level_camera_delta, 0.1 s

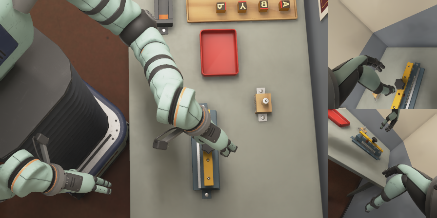R -177 1078 38, 0 100 0, 97 0 -24, 81, tips 13 -10 103, 18 89 104, 3 90 105. L 106 1033 121, 0 100 0, -91 0 42, 53, tips 13 -7 105, 20 -72 106, 5 -72 105. Base. Camera 1223, 0 98 19, 100 0 0

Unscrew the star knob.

R501500500500500500500t500500500 L500539503500531500487t500497500i500503500m500504500 B500500500
